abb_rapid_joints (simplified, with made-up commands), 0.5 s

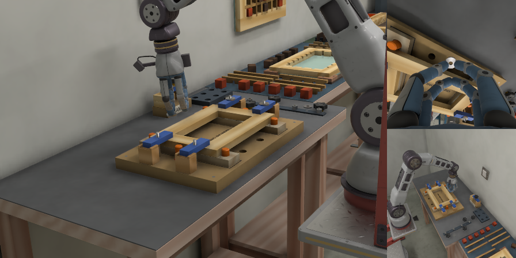R joints -6 25 99 -4 63 67, 828 37 60, -10 -7 -99, 51 -86 1, 9, tips 18 -12 147, 18 13 147, -18 6 143, -18 -5 143. Torso joints 324. Base. Camera -60 1215 531, 55 -77 -34, -82 -57 -5
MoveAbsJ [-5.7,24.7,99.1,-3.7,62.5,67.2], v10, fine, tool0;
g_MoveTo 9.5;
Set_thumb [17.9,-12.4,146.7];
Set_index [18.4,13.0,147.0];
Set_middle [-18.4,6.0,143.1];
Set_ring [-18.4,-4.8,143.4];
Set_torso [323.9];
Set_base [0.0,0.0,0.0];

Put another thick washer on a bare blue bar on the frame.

MoveAbsJ [-18.6,19.5,103.4,-1.7,64.0,79.0], v300, fine, tool0;
g_MoveTo 0.0;
Set_thumb [18.1,4.4,138.8];
Set_index [18.4,-11.0,134.9];
Set_middle [-18.4,-8.1,136.1];
Set_ring [-18.4,9.1,136.2];
Set_base [0.1,0.0,0.0];
